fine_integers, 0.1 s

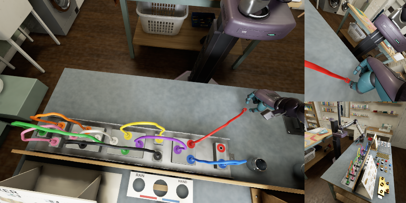R 447 41 928, -2 5 -100, -96 -28 1, 12, tips 15 28 125, 15 65 126, 6 43 74, -10 40 66, -21 39 60. Base. Camera 747 -373 1506, -41 -5 -91, -13 99 1
44727,4055,92811,-24879,18703,735,1165,1508,2779,12470,1503,6538,12557,645,4349,7431,-966,4033,6644,-2148,3924,6001,0,0,0

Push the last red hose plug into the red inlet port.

45046,4053,91758,-26393,16026,1452,1218,1553,2723,12436,1523,6566,12553,628,4314,7407,-966,4035,6655,-2062,3937,5948,-4,-2,0
